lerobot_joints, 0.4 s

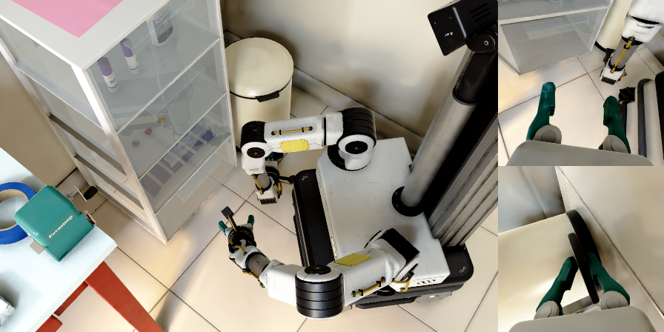R joints 10 94 2 98 88 -76 -78, 258 -390 41, -19 -94 -28, 5 27 -96, 10. L joints 34 51 50 121 -138 -19 -124, 409 -44 263, 7 -76 -64, -100 -9 0, 72. Torso joints 11. Camera 398 540 1559, -3 -51 -86, -99 12 -4
{"right_j1.pos": 9.8, "right_j2.pos": 93.7, "right_j3.pos": 1.8, "right_j4.pos": 98.4, "right_j5.pos": 88.1, "right_j6.pos": -76.0, "right_j7.pos": -77.7, "right_grip.pos": 14, "left_j1.pos": 33.6, "left_j2.pos": 51.4, "left_j3.pos": 50.4, "left_j4.pos": 120.5, "left_j5.pos": -137.6, "left_j6.pos": -18.9, "left_j7.pos": -124.2, "left_grip.pos": 100, "t1.pos": 10.8}

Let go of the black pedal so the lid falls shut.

{"right_j1.pos": 11.8, "right_j2.pos": 93.3, "right_j3.pos": -1.5, "right_j4.pos": 100.3, "right_j5.pos": 82.2, "right_j6.pos": -73.2, "right_j7.pos": -75.8, "right_grip.pos": 0, "left_j1.pos": 33.6, "left_j2.pos": 51.6, "left_j3.pos": 50.4, "left_j4.pos": 120.5, "left_j5.pos": -137.6, "left_j6.pos": -18.9, "left_j7.pos": -124.3, "left_grip.pos": 100, "t1.pos": 11.5}
